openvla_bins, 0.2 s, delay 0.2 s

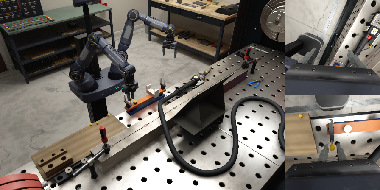R -82 23 1616, 3 80 59, 77 -40 50, 24. L 229 -339 1960, 3 81 59, 86 28 -42, 92. Base. Camera 1988, -2 -81 -59

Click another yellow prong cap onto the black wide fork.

112 121 116 128 128 128 55 128 128 128 128 128 128 214 128 128 128
